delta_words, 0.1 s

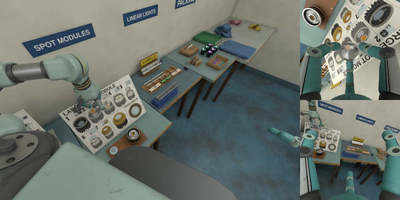R 352 272 158, -63 8 77, 77 22 61, 142, tips 0 -82 147, 71 41 147, -71 41 147. L -257 468 365, -5 99 15, -92 1 -38, 47, tips 0 31 146, 27 -16 147, -28 -17 147. Base. Head 25 50. Camera 757, 0 77 64, 100 0 0

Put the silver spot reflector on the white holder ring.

R right 0 tipaway 0 L right 49 down 47 near 14 tipnear 2 ccw 14 tipright 3 close 15t500497499i494503499m506503499 B500500500
